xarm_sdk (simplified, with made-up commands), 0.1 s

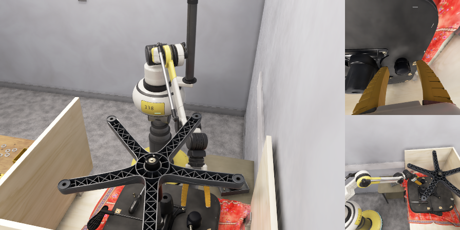R 820 364 881, 59 11 -80, -18 98 0, 78. Camera 1622 442 1889, -80 -17 -57, -22 98 0
arm.set_servo_cartesian([819.7, 364.2, 880.7, 179.9, 37.1, -169.4])
arm.set_gripper_position(597)

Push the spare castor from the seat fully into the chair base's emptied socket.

arm.set_servo_cartesian([846.5, 363.2, 868.7, 180.0, 39.1, -162.9])
arm.set_gripper_position(595)
